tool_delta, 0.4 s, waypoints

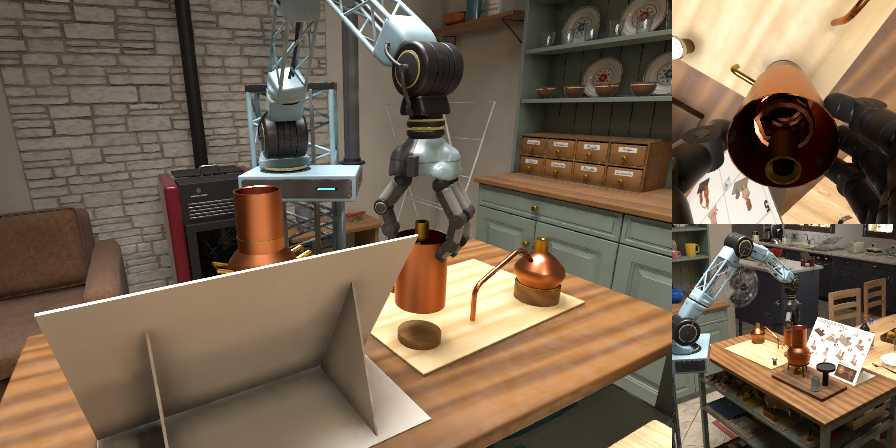R 143 233 680, 0 100 0, 87 0 -50, 84, tips 0 -55 176, 30 41 178, 0 52 178, -30 43 178. Camera 436, -1 28 96, 100 3 0

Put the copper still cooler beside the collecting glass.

R422462389500500501485t500526496i500489498m500481498r500487498
